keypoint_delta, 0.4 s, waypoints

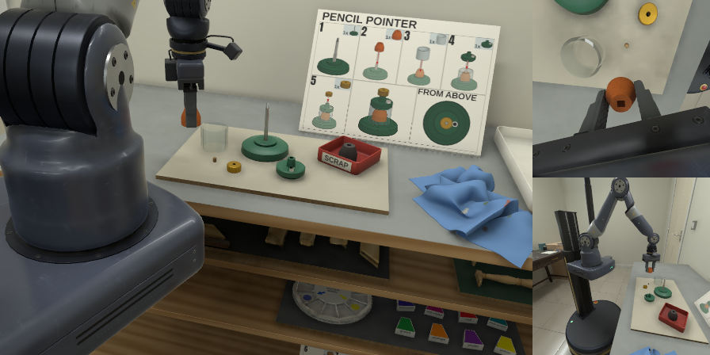R -131 353 894, 0 100 0, 20 0 -98, 37. Base. Camera 451, 3 47 88, 100 -5 0

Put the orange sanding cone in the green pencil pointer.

R521440511505500461491500535 B500500500
